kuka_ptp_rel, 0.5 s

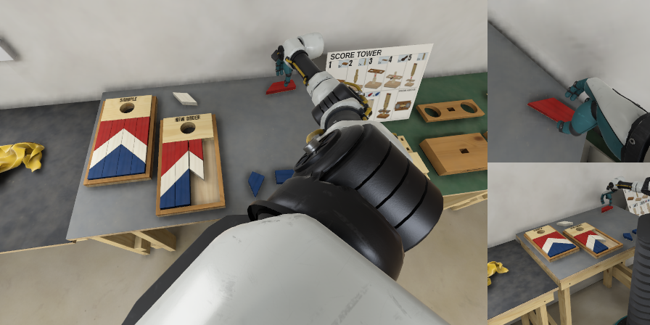R joints 19 54 52 49 -48 3, 417 -720 57, 0 1 -100, 84 -54 -1, 55, tips 15 12 125, 24 81 125, 7 82 126, -10 40 66, -21 39 60. Torso joints 422. Base. Head -48 60. Camera 38 -57 667, 33 -37 -87, -74 -67 0

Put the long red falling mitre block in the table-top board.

PTP_REL {A1 0.74, A2 -0.22, A3 -0.98, A4 0.00, A5 0.13, A6 -0.81}
GRIP(54.8)
